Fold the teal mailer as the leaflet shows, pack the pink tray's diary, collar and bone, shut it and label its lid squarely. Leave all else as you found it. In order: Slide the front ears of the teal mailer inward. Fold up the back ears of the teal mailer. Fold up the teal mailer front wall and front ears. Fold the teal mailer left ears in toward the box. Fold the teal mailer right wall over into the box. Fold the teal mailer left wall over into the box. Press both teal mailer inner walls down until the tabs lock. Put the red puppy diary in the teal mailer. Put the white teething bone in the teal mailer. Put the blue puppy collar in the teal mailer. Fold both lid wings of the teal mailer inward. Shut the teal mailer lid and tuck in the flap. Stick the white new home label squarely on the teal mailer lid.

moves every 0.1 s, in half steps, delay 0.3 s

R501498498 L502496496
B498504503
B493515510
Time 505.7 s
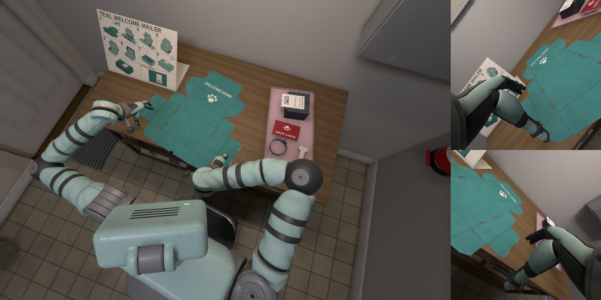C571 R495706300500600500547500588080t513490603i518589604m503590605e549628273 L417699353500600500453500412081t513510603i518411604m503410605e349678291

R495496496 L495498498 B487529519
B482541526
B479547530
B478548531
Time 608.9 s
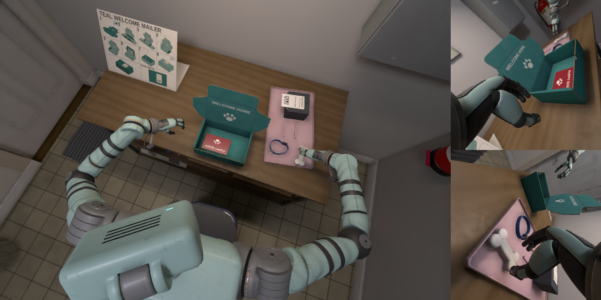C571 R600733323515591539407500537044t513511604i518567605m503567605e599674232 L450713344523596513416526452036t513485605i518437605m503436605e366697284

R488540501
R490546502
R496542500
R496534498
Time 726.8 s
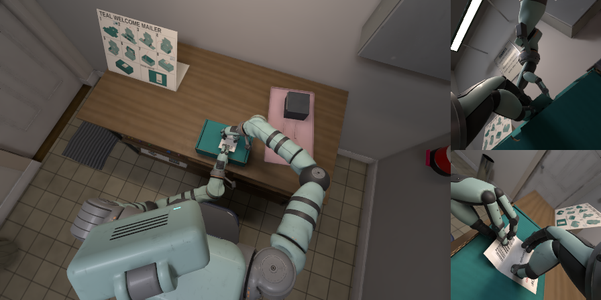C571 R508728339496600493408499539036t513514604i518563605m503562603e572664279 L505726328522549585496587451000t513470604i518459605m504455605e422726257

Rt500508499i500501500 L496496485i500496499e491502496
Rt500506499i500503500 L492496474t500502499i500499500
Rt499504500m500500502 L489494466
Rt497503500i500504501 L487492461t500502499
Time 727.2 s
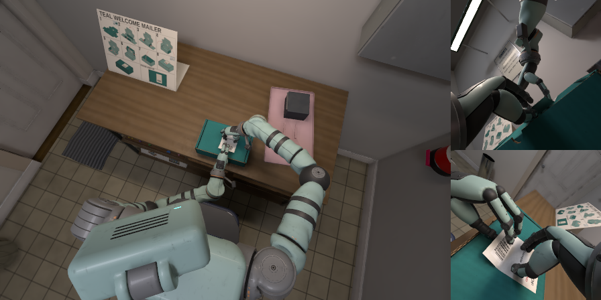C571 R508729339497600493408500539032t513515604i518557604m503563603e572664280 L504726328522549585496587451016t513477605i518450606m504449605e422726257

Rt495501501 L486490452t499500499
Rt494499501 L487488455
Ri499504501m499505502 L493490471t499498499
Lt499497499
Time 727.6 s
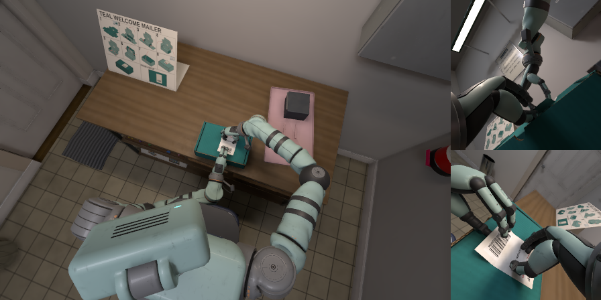C571 R508729339497600492408500539028t519518603i518559604m504559603e572664280 L503726323522549585496587451017t514478605i518448606m504448605e420726255

Lt500497500
L500500504t500496501
Rt494496501 Lt500496501
Rm500504502
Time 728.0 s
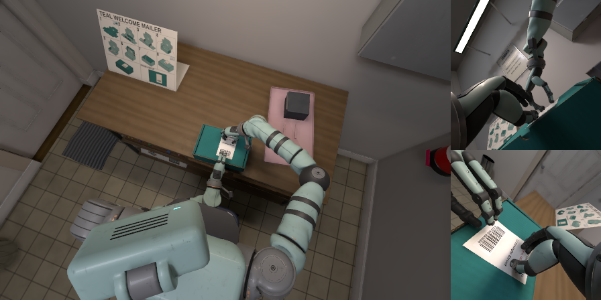C571 R508728339497600493408500539027t519520604i518560605m503559603e572664280 L501724317522548585496587451017t513478604i518449606m504448605e418726251

L499502506
L500502509
hold
hold
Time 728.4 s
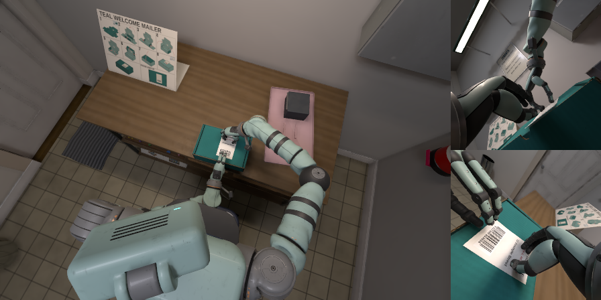C571 R508728339496600493408500539027t518520604i518560605m503559603e572664280 L501724317522549585496587451013t513474605i518449606m504448605e418726251

R504520502 L499496502
R504502502 L498478495t500502500i500498500m500498500
R504484502 L493458486
R501474503 L486452487497502501500t500504500i500495500m500496500
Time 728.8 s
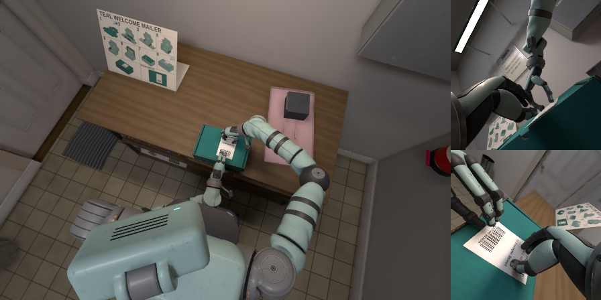C571 R508728339497600493408500539027t518520604i518560605m503559603e572664280 L501725317522549585496587451012t513473605i518449606m504448605e418726251

R496470494t499498500i500501500e505474502 L475454493497504501500t500502500i500498500m500498500
R487478466 L458462505499504502500t500505500i500495500m500495500
R479490445 L447470520497506503500t500502500i500499500m500498500e450496519
R485510460 L441474529494506504500t500506500i500495500m500495500e446494524
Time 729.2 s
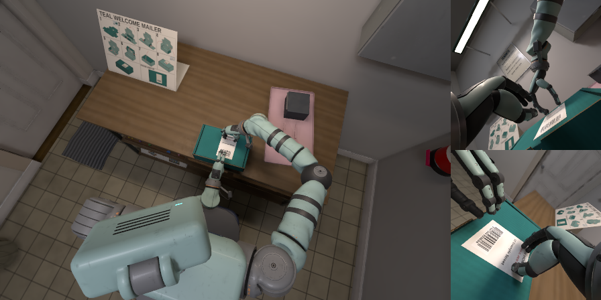C571 R509726340497600492408500539034t513516605i517562605m503563605e573662280 L500718316522550584495586450016t513475605i518446606m503446605e416727249

R493526486 L441476533493506506500t500501500i500499500m500499500
R498530499 L441478533493508506500t500506500i500494500m500494500
R500524500 L441476533494508504500t500501500i500499500m500499500
R499514497 L440476530494506504500t500506500i500494500m500494500e440480526
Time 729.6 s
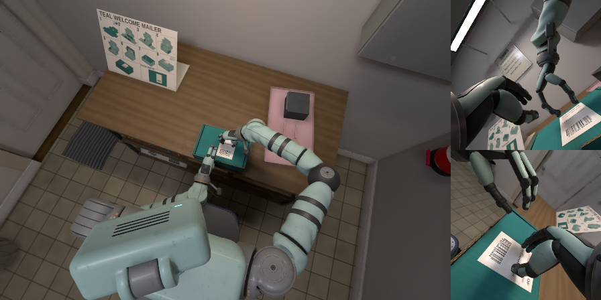C571 R506725332497600492408500539035t513515605i517563605m503563605e576658278 L489711319525553581491584447024t513479605i518443606m503442605e406726252

R502510496 L444478528494506504500t500501500i500499500m500499500e443478529
R503494497m500502502 L467486520497504503500t500506500i500494500m500494500
R503476499m500503502 Lt500510500i500490500m500490500
R501466498 Lt500513500i500488500m500488500
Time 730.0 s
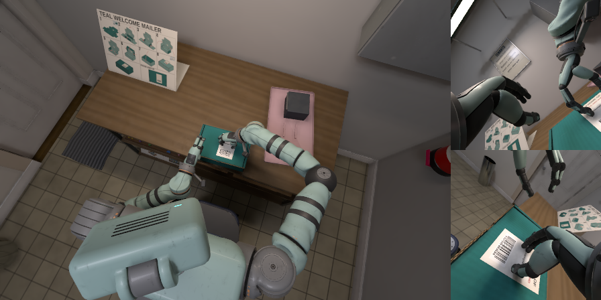C571 R505728332497600493408500539035t512515604i517563605m503562604e576661278 L476706327528558576484581444031t512483605i518439606m503439605e393723257

R498470490m501500500
R489484460m500499500
R480500436
R486514452
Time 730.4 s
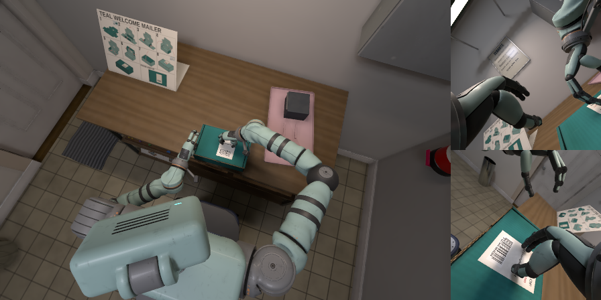C571 R505725332497600492408500539036t512515604i517563605m503565606e577659278 L472705330529560575482580442050t512492605i518429606m503429605e389721259

R495526482
R499530497
R500526500
R501514498 L499498497
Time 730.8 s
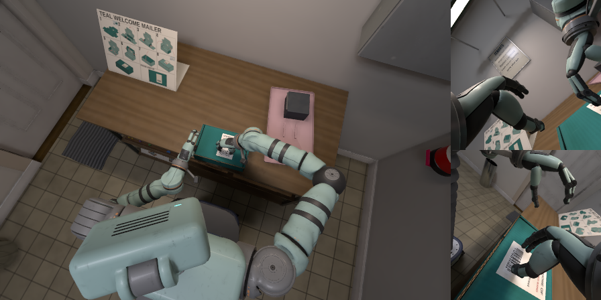C571 R503725323497600492408500539036t512515604i517563605m503564606e579657276 L472705329528560575482580443060t512497605i518425606m503425605e389721259

R503510497
R503494497m500502501
R503474497e504476502
R505456498m500501501
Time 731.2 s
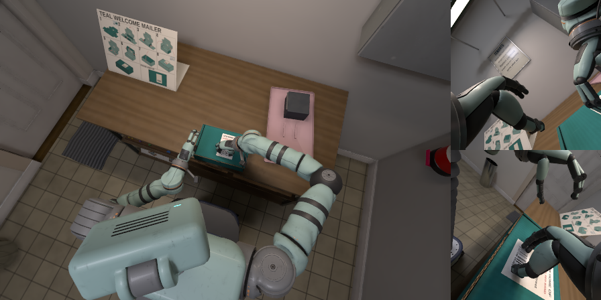C571 R502729323496600493408500539035t512515604i517563605m503562604e579660276 L472705329528560575483580443060t512497605i518425606m503425605e389721259

R512446497t500497500i500503500m500503500
R542444495
R573444493
R590446494t500496500i500504500m500503500
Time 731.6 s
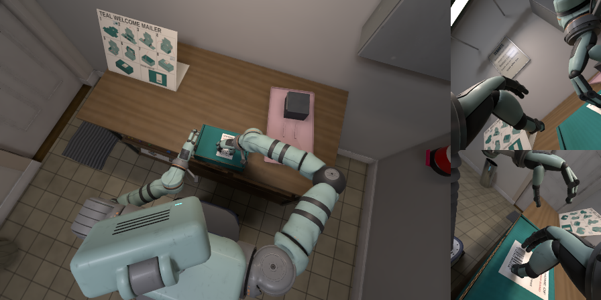C571 R503724323497600492408500539036t512515604i517563605m503564605e580656276 L472705330528560575482580443060t512497605i518425606m503425605e389721259

R592448495t501498500i500503500m500502500
R590448494t501495500i500505500m500505500
R584450494
R550468496t500497500e515480476
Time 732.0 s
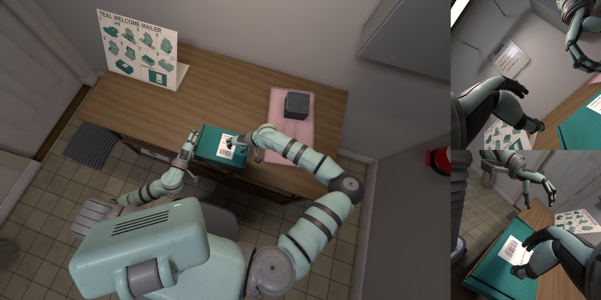C571 R517712322497600492408500539042t512512604i517566605m503567605e589649267 L472705329528560575482580443060t512497605i518425606m503425605e389721259

R514488498
hold
hold
hold
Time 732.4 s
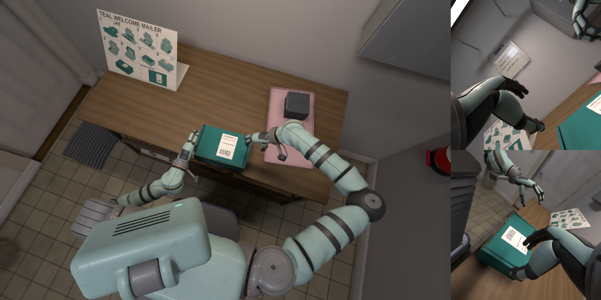C571 R534703321497600492408500539051t513508604i518571605m503571605e596645258 L472705329528560575482580443060t512497605i518425606m503425605e389721259

hold
L500496496
L499494493
L497494492
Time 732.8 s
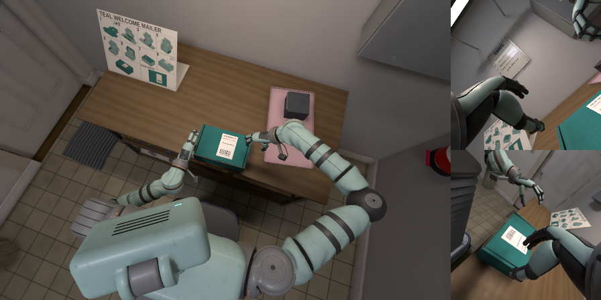C571 R534703321497600492408500539052t513507604i518571605m503572605e595644258 L472705329528560575482580443060t512497605i518425606m503425605e389721259

hold
hold
hold
hold
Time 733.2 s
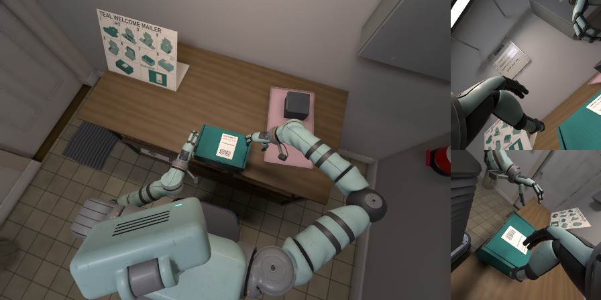C571 R534703321497600492408500539052t513507604i518571605m503572605e595644258 L472704328528560575482580443060t512497605i518425606m503425605e389721258

hold
hold
hold
hold
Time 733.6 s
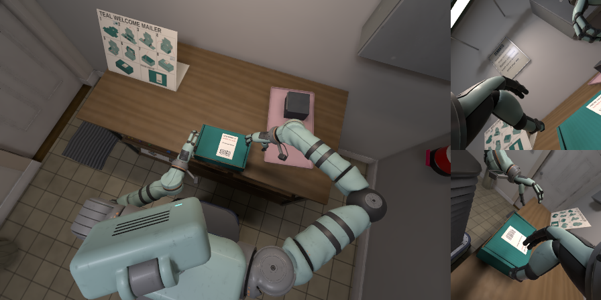C571 R534703321497600492408500539052t513507604i518571605m503572605e595644258 L472704328528560575482580443060t512497605i518425606m503425605e389721258

hold
hold
hold
